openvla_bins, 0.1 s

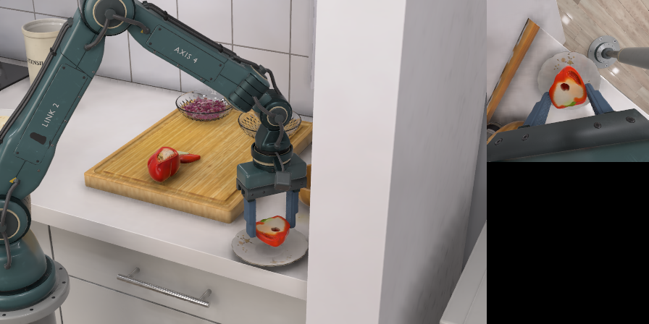R 48 109 1411, 1 89 47, -92 19 -35, 65. Camera 799, -1 -89 -46

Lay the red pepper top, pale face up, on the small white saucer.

127 129 128 128 128 128 145
